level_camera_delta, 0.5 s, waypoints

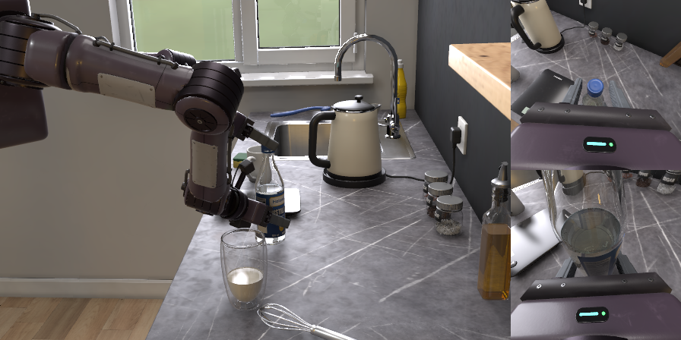R 15 570 1331, 62 52 59, 69 0 -73, 65. L 9 384 1325, 76 59 28, 35 0 -94, 50. Camera 621, -1 32 95, 100 4 0

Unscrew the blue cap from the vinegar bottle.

R499500500499500501490 L500501501500577501500
